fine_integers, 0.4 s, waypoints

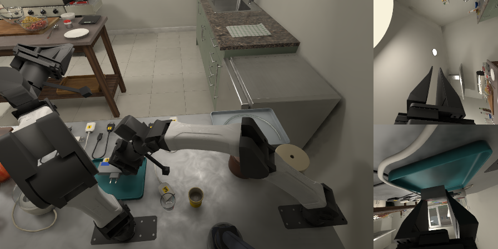R 246 304 56, 5 72 -70, -99 10 3, 44. L 444 408 409, 88 -29 39, 48 39 -79, 15. Camera -93 99 640, 67 -3 -74, -7 -100 -3
24625,30356,5591,-16390,18468,7298,4356,44383,40840,40897,-4352,11748,-11756,1502

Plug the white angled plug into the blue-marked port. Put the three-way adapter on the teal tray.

24945,30527,5509,-16328,18531,7055,3349,44377,40822,40896,-4351,11749,-11762,1502
